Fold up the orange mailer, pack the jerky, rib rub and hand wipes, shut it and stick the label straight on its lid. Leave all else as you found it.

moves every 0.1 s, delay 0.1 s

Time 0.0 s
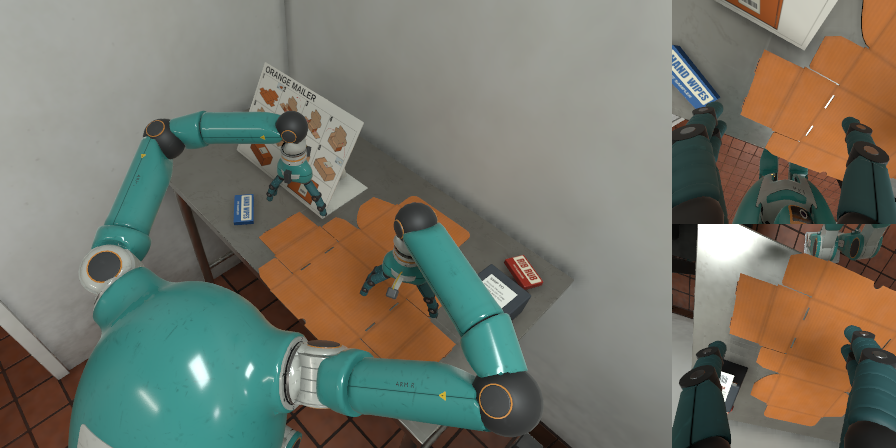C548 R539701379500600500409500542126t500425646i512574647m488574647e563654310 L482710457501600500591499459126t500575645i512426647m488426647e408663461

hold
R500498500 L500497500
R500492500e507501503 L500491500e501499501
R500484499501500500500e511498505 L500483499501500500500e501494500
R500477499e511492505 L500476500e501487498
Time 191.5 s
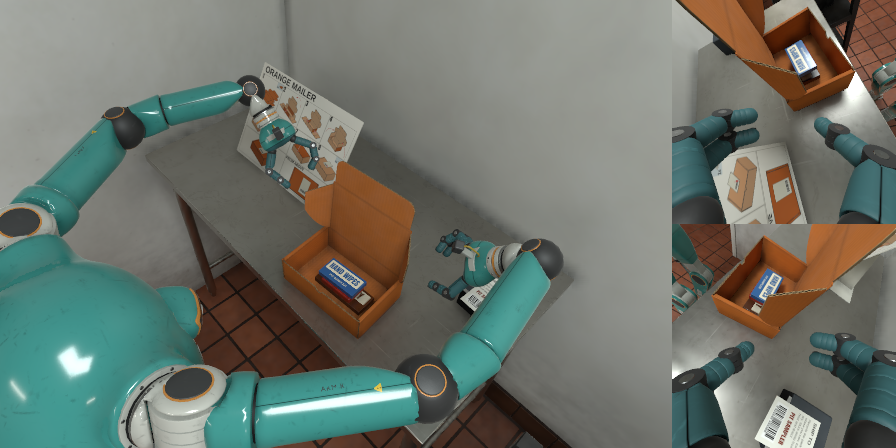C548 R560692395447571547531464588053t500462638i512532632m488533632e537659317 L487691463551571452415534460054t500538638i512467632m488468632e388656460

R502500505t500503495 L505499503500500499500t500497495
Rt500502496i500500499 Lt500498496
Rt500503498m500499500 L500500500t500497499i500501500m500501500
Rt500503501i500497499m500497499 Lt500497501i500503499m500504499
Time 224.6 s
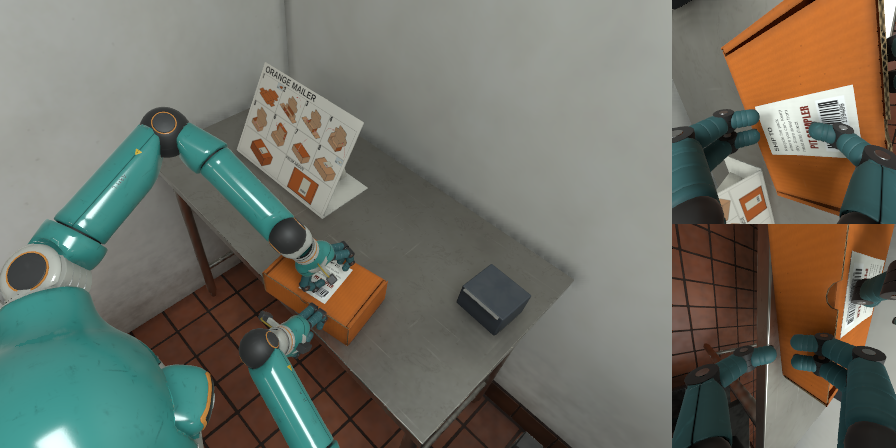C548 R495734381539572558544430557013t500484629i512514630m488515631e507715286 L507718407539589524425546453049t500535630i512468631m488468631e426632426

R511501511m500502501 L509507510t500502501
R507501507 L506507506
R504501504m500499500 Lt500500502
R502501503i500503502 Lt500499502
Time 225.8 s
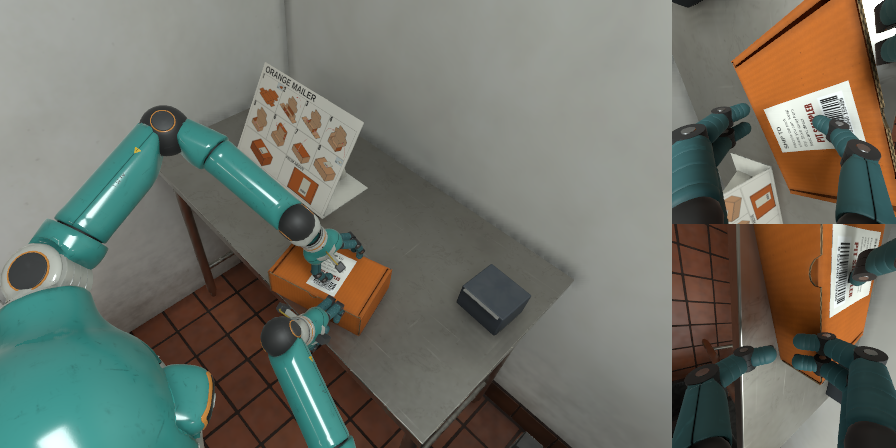C548 R506728380537576554545434560015t500484629i512517632m488515630e514710284 L509712411540588525425547453076t500547650i512454646m488455646e422629427

R534476476491500506500 L460487518t500499496e458491514
R535476476491501507500 L454492520t500498496e451494515
R534471478492501506500 L454492520e450497512
R533465480494500504500e519469492 L454492520t500499499e447499509
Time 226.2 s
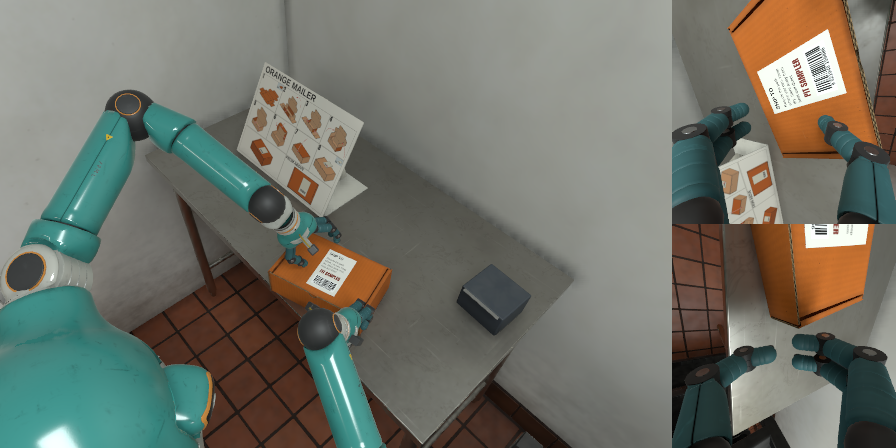C548 R521717369530585544552447567014t500484629i512516631m488515630e522700279 L491706419540588525425548453076t500547646i512454647m488455647e401626433

R532459482496500503500e522459489 L453492520e445501506
R530459483496500502500e522453487 L453494520e444505503
R527461486497500502500e517456488 L454492521e442507499
R521471489498500502500e510467491 L454492521
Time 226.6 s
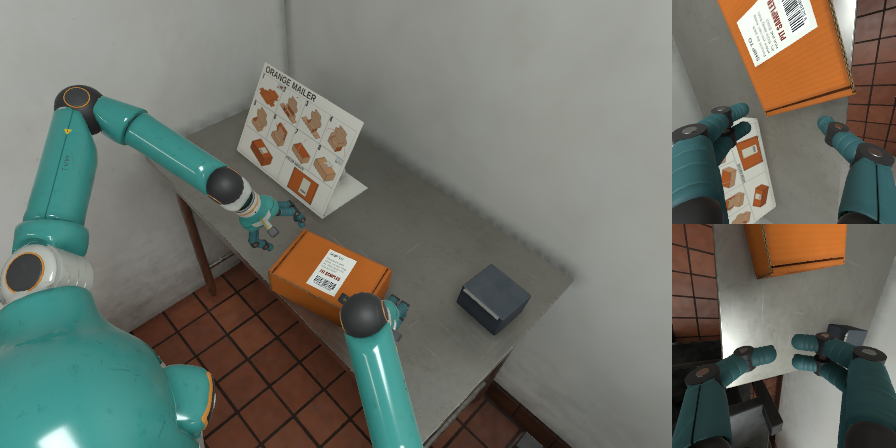C548 R534699361527589538553454571014t500484629i512516631m488515630e531681274 L471702428540588525425548454075t500547646i512454647m488455647e376627434

R513482493e505479494 L459494518
R506492497499500500500 L469495513
L482498508
L493499504
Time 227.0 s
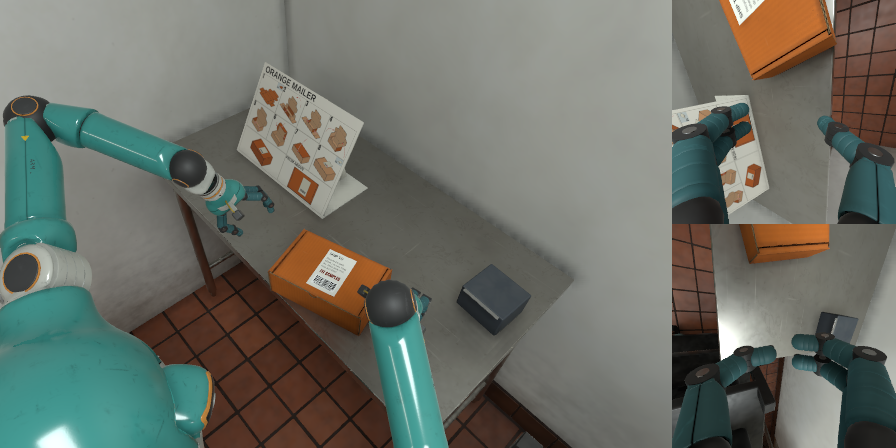C548 R539692359526590536554456572014t500484629i512516631m488515630e532676272 L455700435540588525425548453075t500547646i512454647m488455647e358631431

hold
L501500500
hold
hold
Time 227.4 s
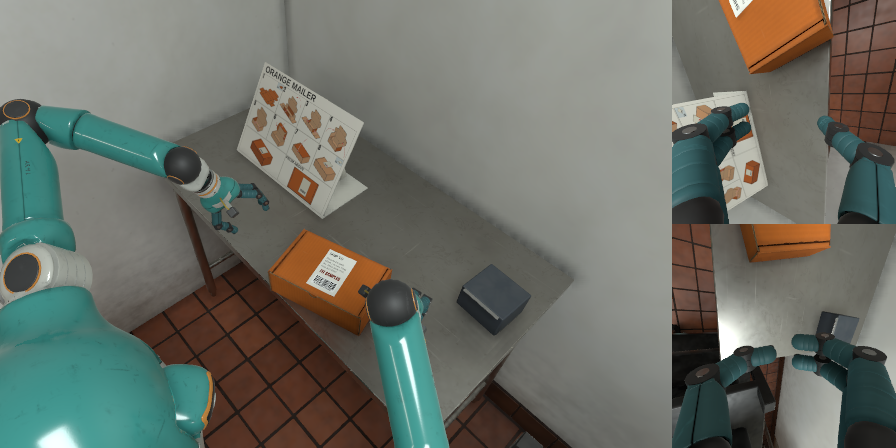C548 R539692359526590536554456572014t500484629i512516631m488515630e532676272 L454699436540588525425547453075t500547646i512454647m488455647e358632430

hold
R499501500
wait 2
R500501500
hold
Rt500496500i500504499m500504500
Rt500487500i500512499m500513500
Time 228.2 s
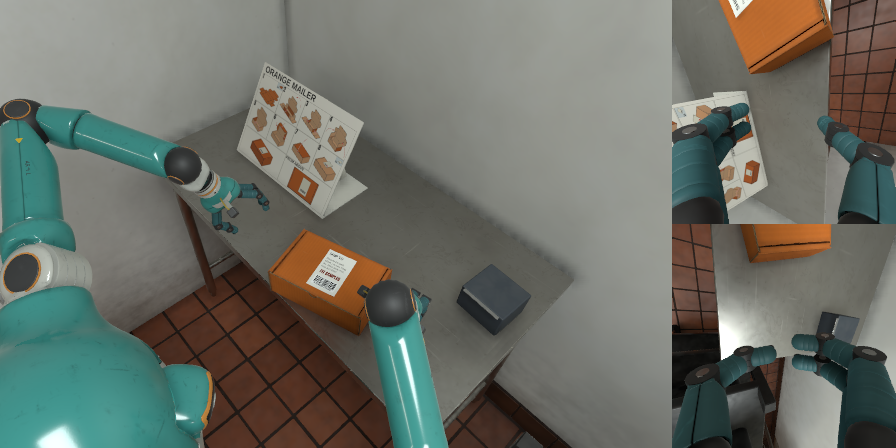C548 R539693359526590536554456572014t500484629i512516631m488515630e532676272 L454699436540588525425547453075t500547646i512454647m488455647e358632430

Rt500482502i500517501m500517501
hold
Rt500492501m500508501
hold
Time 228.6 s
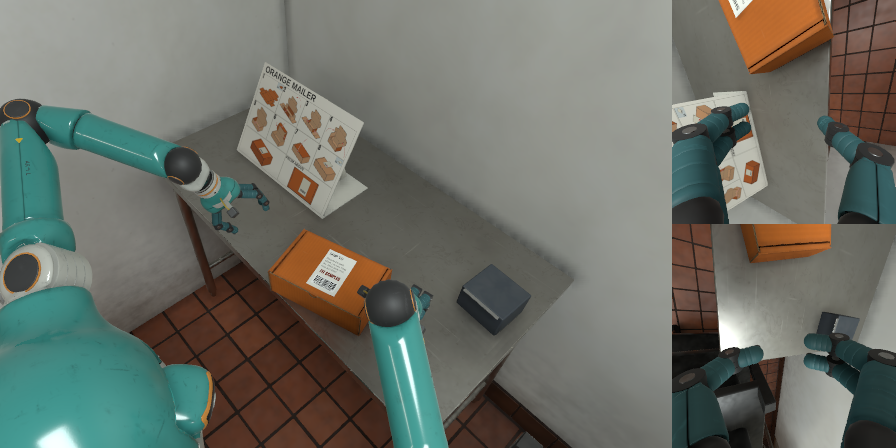C548 R539693359526590536554456572047t500467631i512531632m488531631e532676272 L454699436540588525425547453075t500547646i512454647m488455647e358632430

hold
hold
hold
hold
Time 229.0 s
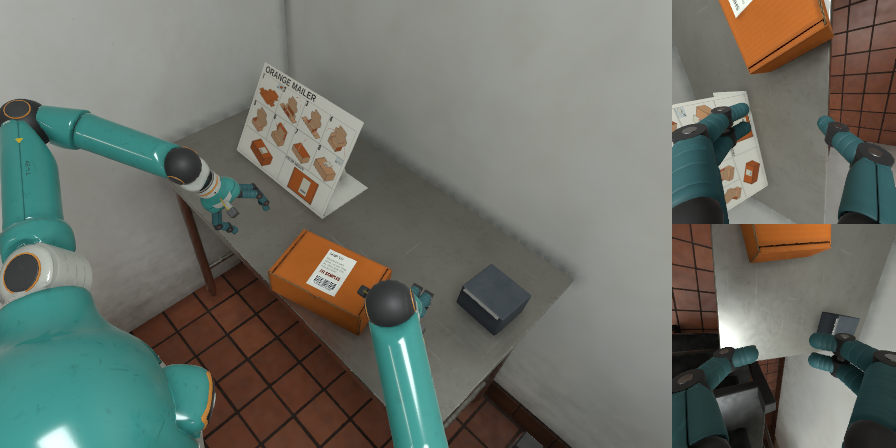C548 R539693359526590536554456572050t500465631i512533632m488533632e532676272 L454699436540588525425547453075t500547646i512454647m488455647e358632430

hold
hold
hold
hold
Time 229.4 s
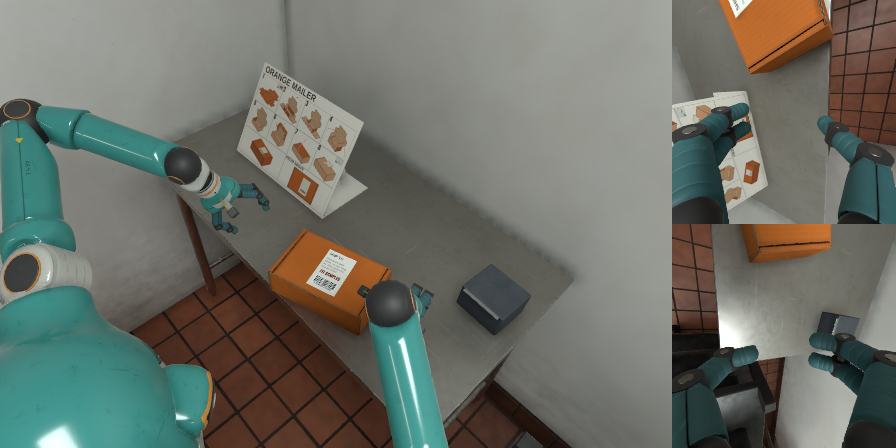C548 R539693359526590536554456572050t500465631i512533632m488533632e532676272 L454699436540588525425547453075t500547646i512454647m488455647e358632430

hold
hold
hold
hold
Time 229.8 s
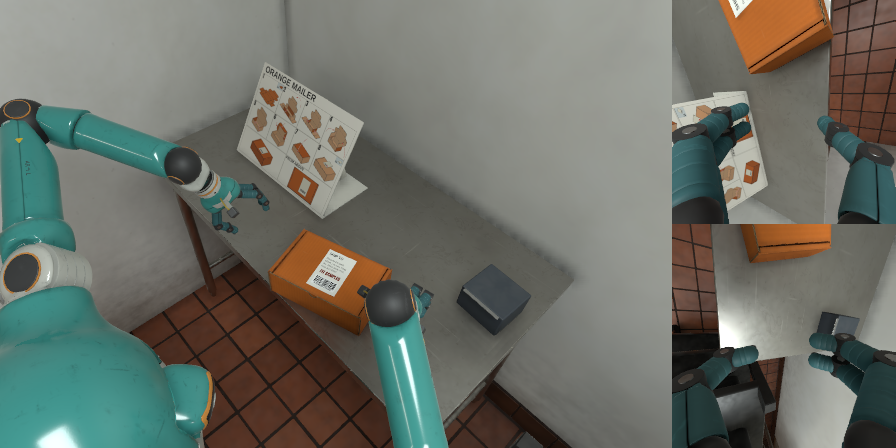C548 R539693359526590536554456572050t500465631i512533632m488533632e532676272 L454699436540588525425547453075t500547646i512454647m488455647e358632430

done
